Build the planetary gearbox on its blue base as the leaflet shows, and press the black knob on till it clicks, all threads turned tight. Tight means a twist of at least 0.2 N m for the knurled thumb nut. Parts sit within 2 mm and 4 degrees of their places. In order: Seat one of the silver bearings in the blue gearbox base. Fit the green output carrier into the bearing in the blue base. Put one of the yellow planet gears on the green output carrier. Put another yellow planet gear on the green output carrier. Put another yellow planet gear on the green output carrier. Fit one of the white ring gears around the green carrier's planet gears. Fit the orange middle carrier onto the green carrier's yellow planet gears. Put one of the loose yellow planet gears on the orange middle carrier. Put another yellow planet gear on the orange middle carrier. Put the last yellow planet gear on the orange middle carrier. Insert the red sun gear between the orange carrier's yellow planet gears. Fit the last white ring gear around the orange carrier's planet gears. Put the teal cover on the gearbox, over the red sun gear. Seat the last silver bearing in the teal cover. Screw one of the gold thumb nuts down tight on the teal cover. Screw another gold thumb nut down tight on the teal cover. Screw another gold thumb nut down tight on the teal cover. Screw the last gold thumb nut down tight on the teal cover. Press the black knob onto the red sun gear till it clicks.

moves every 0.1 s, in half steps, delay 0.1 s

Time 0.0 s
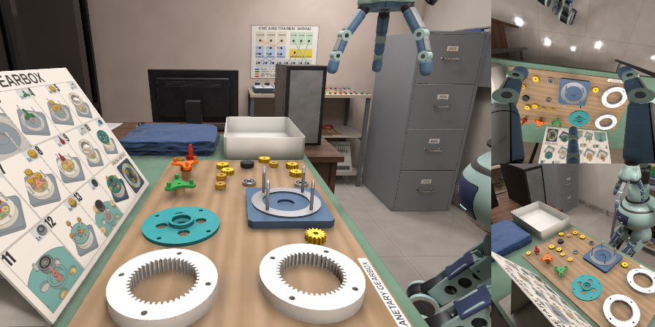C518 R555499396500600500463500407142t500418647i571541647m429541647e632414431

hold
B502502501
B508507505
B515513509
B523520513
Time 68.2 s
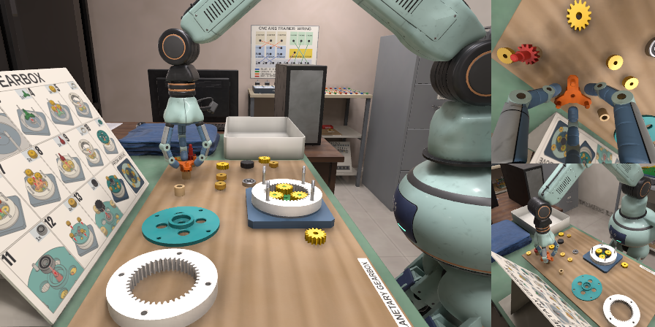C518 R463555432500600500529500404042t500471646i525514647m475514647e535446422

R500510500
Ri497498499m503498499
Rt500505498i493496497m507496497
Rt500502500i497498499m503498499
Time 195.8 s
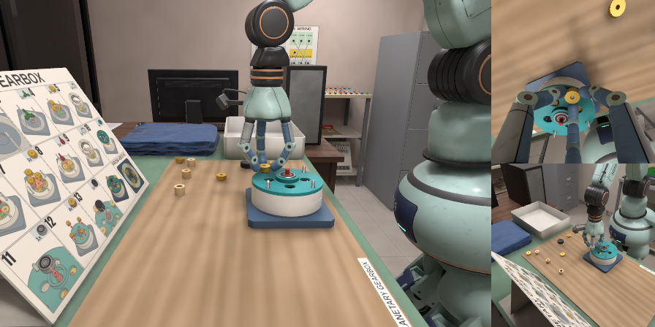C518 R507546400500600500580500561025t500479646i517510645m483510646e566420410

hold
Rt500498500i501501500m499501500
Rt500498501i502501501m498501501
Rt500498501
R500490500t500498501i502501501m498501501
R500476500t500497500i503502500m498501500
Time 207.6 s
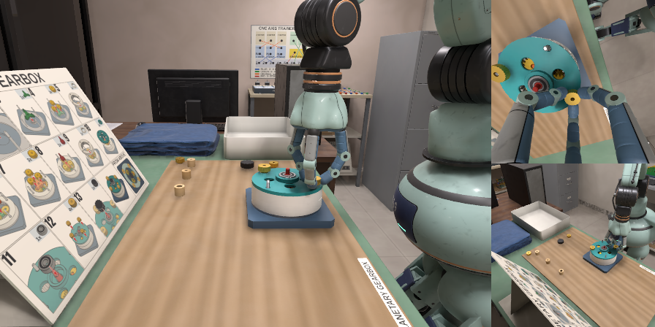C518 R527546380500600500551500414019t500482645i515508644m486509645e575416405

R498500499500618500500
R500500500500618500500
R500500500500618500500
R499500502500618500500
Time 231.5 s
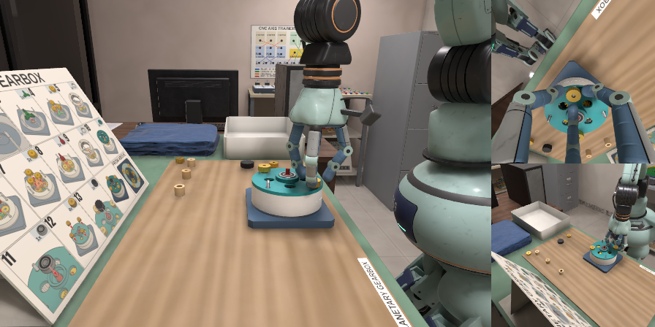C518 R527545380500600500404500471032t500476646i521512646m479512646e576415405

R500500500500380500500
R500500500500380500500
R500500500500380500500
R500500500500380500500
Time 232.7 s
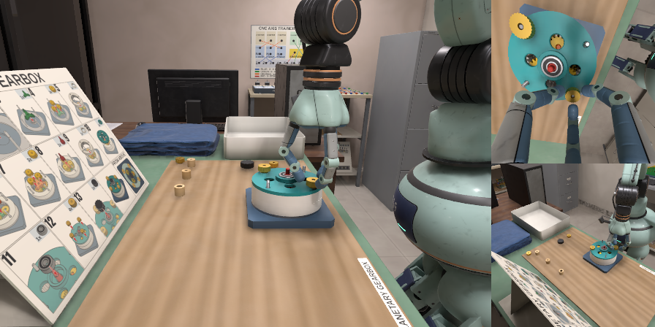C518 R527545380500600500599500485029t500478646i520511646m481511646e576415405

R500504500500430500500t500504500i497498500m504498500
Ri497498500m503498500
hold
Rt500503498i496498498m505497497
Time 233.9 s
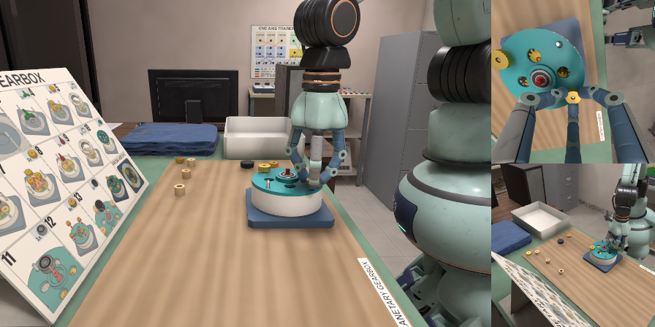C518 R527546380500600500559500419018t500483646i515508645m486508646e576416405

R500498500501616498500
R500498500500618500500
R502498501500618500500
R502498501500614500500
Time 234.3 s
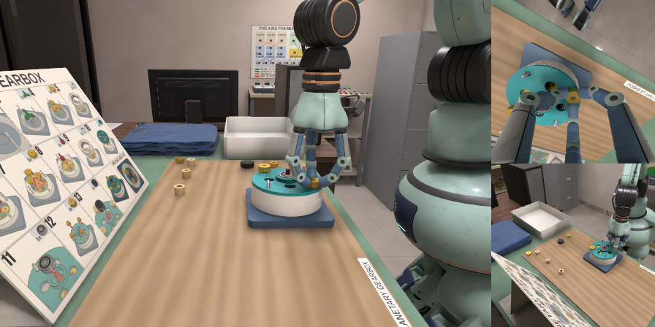C518 R527546380500600500486500401018t500483645i515509645m485508646e575416405

R500498500501616498500
R500498500500618500500
R500498500500618500500
R500498500500616500500
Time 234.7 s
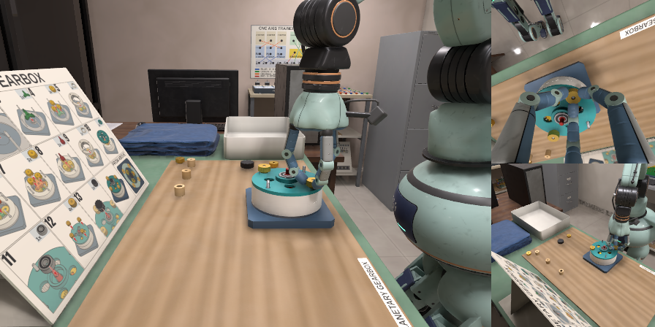C518 R527546380500600500416500446018t500483645i515508645m486509646e575416405

R500498500500612500500
R500498500500588500500
R500498500500566500500
R500496500500554500500t500518490i478488486m522485484
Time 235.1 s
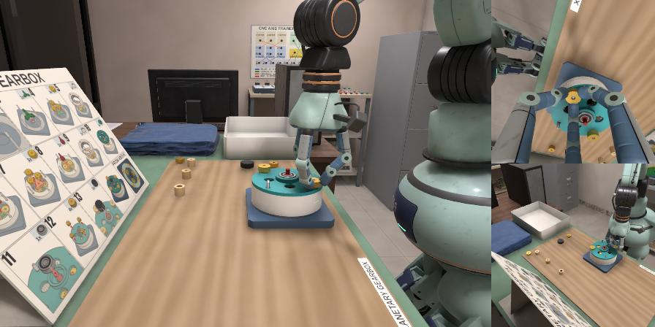C518 R527546380500600500401500517018t500483645i515508645m486509646e575416405

R500496500500552500500t500514493i482491490m517487489
R500498500500552500500
R500498500500552500500i482492490
R500498500500552500500
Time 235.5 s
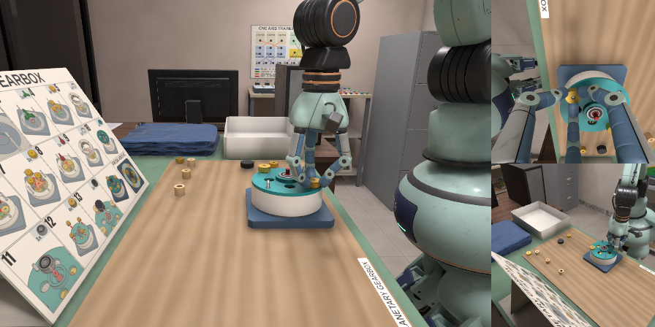C518 R527546380500600500415500553019t500483646i516508645m486509646e575416405

R500498500500552500500t500517491i479490487m520485486
R500498500500552500500t500519490i476489485m522484484
R500498500500552500500t500521488i474488482m525482481
R500498500500554500500
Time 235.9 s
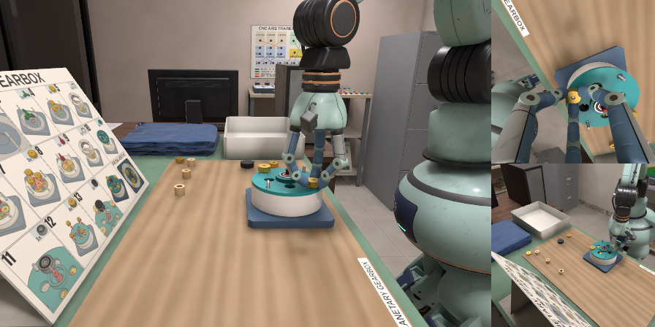C518 R527546380500600500442500581019t500483646i516508645m486509646e575416405

R500498500500550500500m524482481
R500498500500538500500i474488483
R500496500500526500500
R500496500500518500500
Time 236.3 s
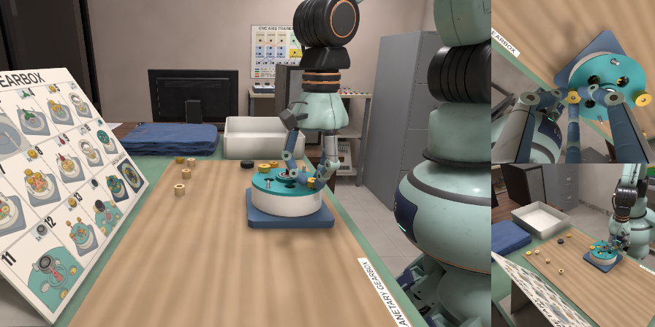C518 R527546380500600500472500596018t500483646i516507645m486509645e575416405

R500498500500518500500
R500498500500518500500i473490483m523481482
R500496500500518500500
R500496500500518500500
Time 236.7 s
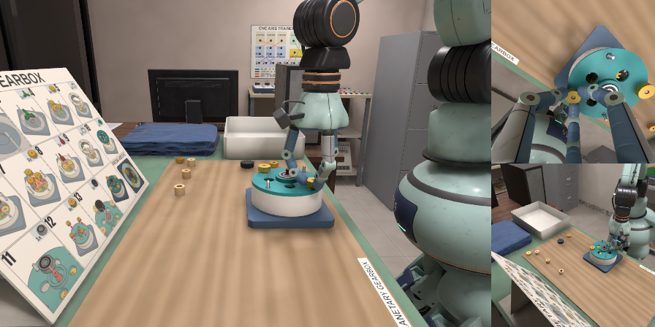C518 R527546380500600500483500598018t500483646i516507645m487509645e575416405

R500498500500518500500
R500500500500500500500
Ri472491483m522480482
hold
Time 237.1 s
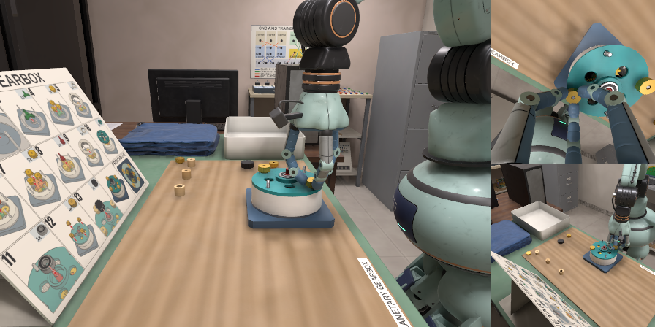C518 R527546380500600500487500599018t500483645i516507645m486509645e575416405

hold
hold
R500498500500512500500
R500498500500524500500t500527483i466487475m529477474
R500498500500528500500t500528482i465486473m530476472
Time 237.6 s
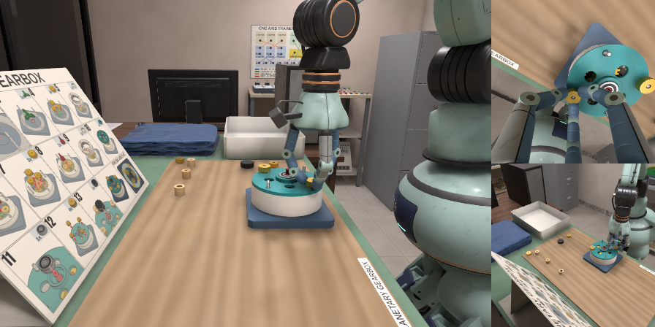C518 R527546380500600500492500600018t500483645i516508645m486509645e575416405

R500498500500528500500
R500498500500518500500m530475472
hold
hold
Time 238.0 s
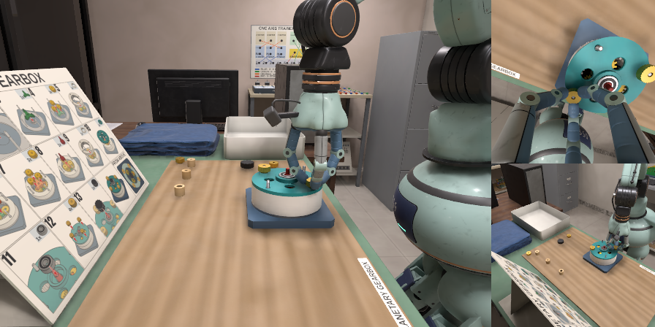C518 R527546380500600500507500600018t500483645i516508645m486509645e575416405

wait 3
R500496500
hold
Ri464487473
hold
hold
R500496500500514500500
R500496500500526500500
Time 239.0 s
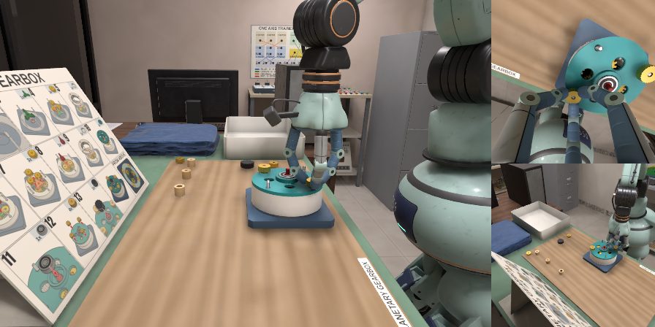C518 R527546380500600500508500600018t500483645i515508645m486509645e575416405

R500496500500520500500m530474471
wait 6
R500494500
hold
Rm529473471
hold
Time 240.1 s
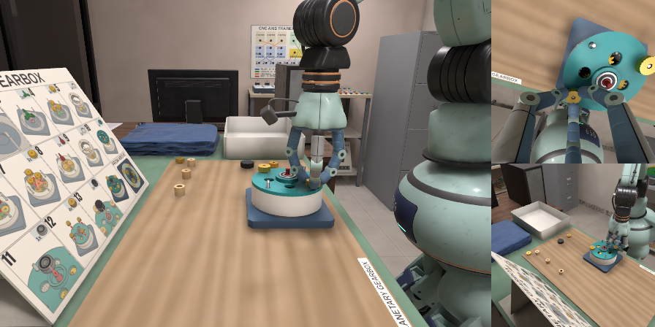C518 R527546380500600500518500598018t500483645i515508645m486509645e575416405

Rt500515492i480492489m517487488
Rt500501500i500499500m501500500
Rt500498500i502501500m499501500
Rt500496500i503502500m497501500
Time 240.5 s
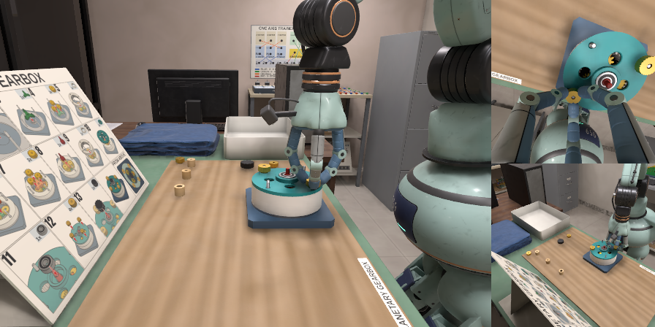C518 R527546380500600500518500598019t500483646i516508646m486510646e575416405

Rm497501499
hold
Rt500499500i501501500m497501500
Rt500498501i502502501m497501501
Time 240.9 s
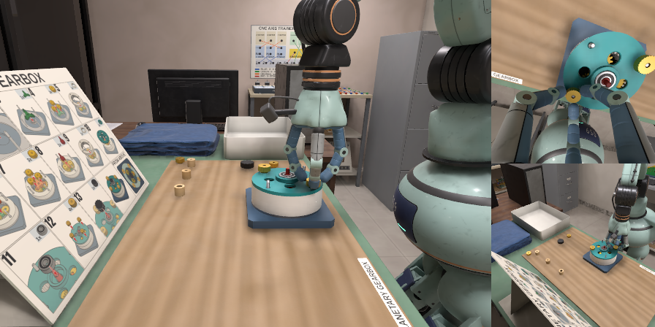C518 R527545380500600500519500598027t500479646i519510646m482511645e576416405

Rt500497501m497501501
hold
R500494500i501501500
R500482500t500499500i501501500
R499470506500492500500t500498500i502502500m498501500
R497466519500480500500
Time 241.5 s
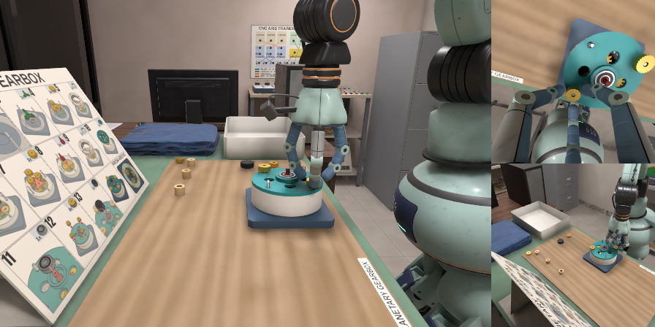C518 R527544380500600500519500598032t500476647i521512646m479512646e577415406

R497472532500466500500i501501500
R495482540500456500500
R494488546500448500500
R493492548500442500500
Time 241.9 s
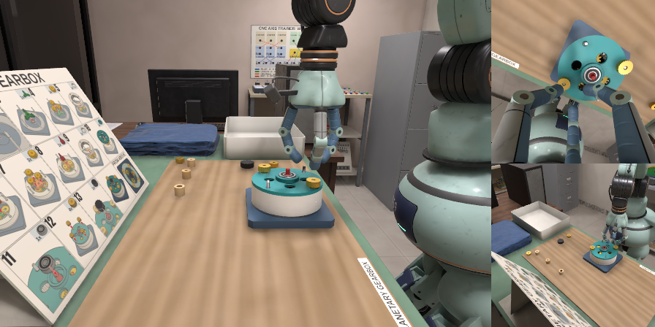C518 R527538386500600499496501600036t500474647i522513647m478513646e582413409

R493494548500438500500
R493496548502434501500
R493496548502430501500
R494498549500424500500
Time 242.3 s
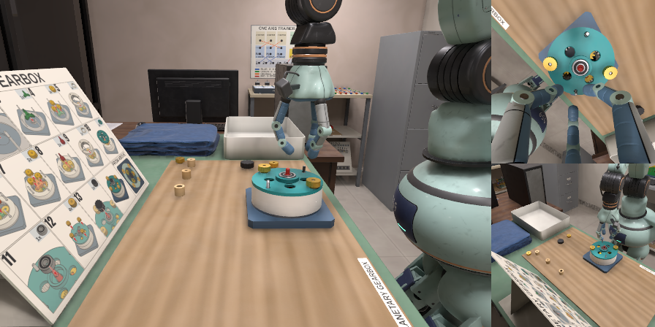C518 R525536396500600499452501588036t500474647i522513647m478513646e584413411

R494500549500422500500
R493500548502422501500
R493500548502418501500
R494502549500416500500
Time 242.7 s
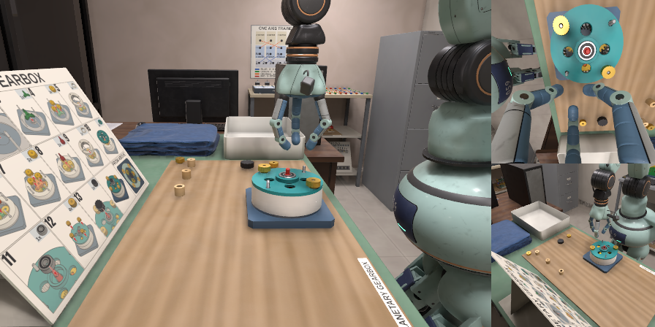C518 R523536408500600500409500541036t500474647i522513647m478513646e585413413

R494504549500414500500
R493504548502414501500
R493506548502412501500
R494506549502412501500
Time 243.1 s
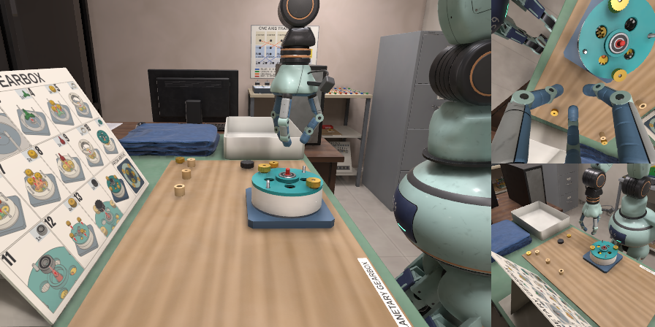C518 R522537418500600499401500486036t500474647i522513647m478513646e583413415

R494508549500414500500
R493508548500416500500
R493510548502416501500
R494512546502418501500
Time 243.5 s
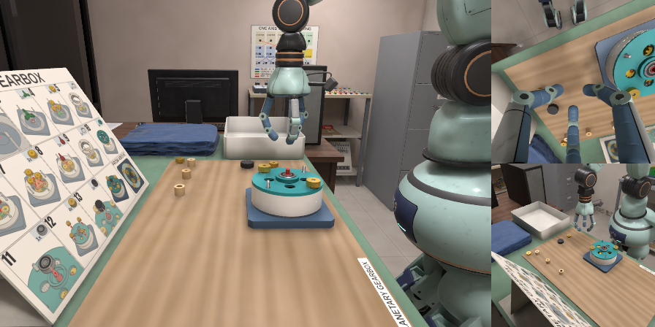C518 R521538428500600499429500429036t500474647i522513647m478513646e580414417

R494512546502420501500
R494514546502422501500
R496516546500424500500
R495518545500428500500
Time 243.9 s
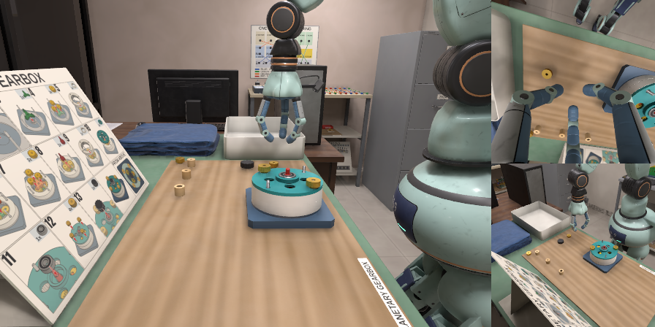C518 R519541438500600500481500402036t500474647i522513647m478513646e576416420

R495522545502432501500
R494526542502436501500
R497530537502442501500
R498536530500448500500
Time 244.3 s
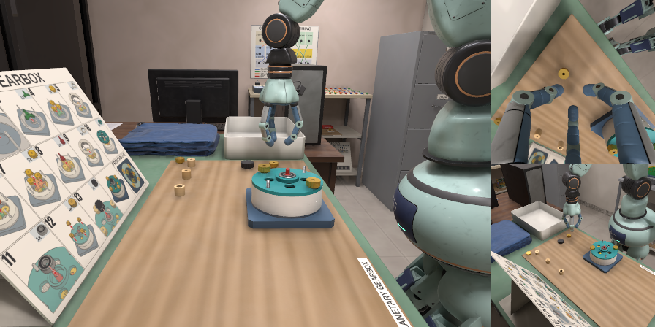C518 R518546448500600500532500405036t500474647i522513647m478513646e571419425

R497540523500456500500
R498540512502468501500
R499532506502480501500
hold
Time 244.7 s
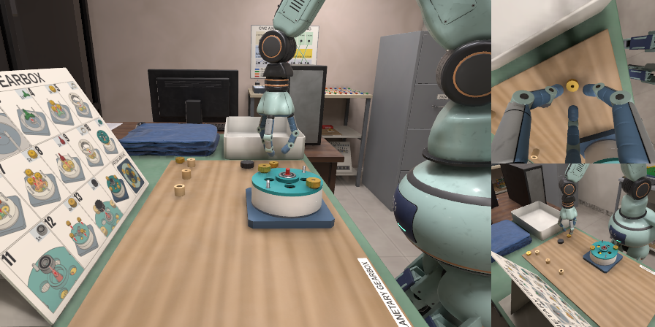C518 R517554453500600500561500421036t500474647i522513647m478513646e564423429

R500502500500498500500
hold
hold
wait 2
R500504500
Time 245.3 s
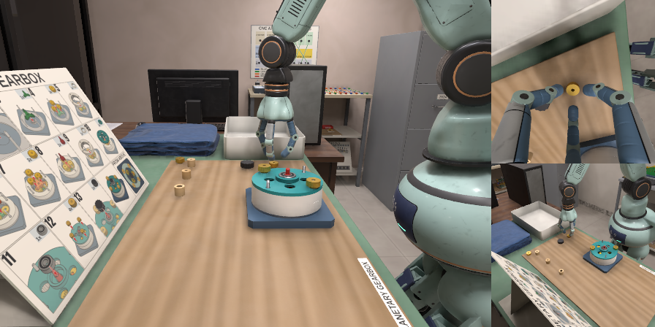C518 R517556453500600500564500424036t500474647i522513647m478513646e563424430

hold
hold
hold
R502508501
R501518503
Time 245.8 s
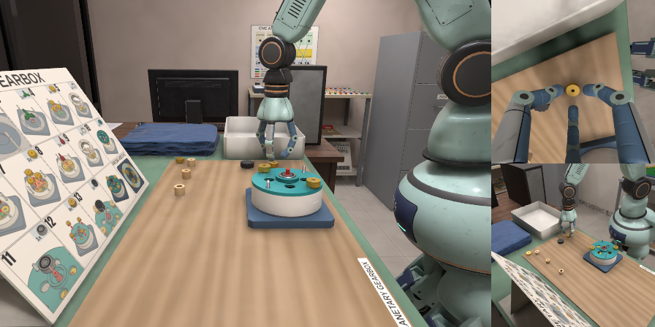C518 R517557453500600500564500424036t500474647i522513647m478513646e562424430

R499526502
R500526500t500504500i496498500m504498500
R500518500t500503499i496498499m503498499
R500510500t500504500i497498500m503498500
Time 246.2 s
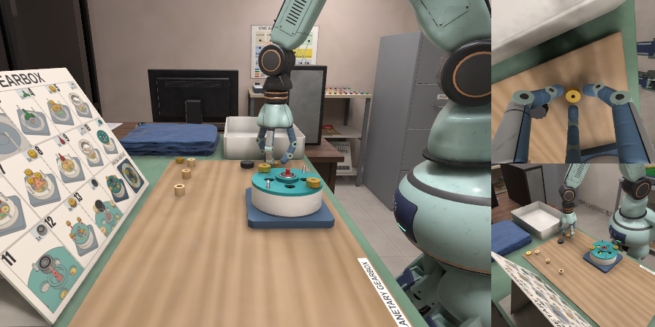C518 R517561454500600500564500424035t500475647i522513647m478513646e559426432

Rt500503499i496498499m503498499
Rt500506498i492495497m508495497
Rt500501500i499499500m501499500
Rt500503499i496497498m504498498
